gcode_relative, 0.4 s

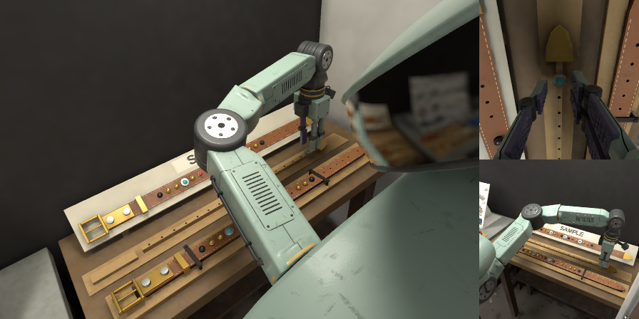R 661 -384 42, 0 1 -100, -100 0 0, 31. Base. Camera 139 205 576, 67 -44 -60, -60 -80 -8

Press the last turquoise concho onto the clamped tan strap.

G91 G1 X-0.1 Y0.0 Z-11.1
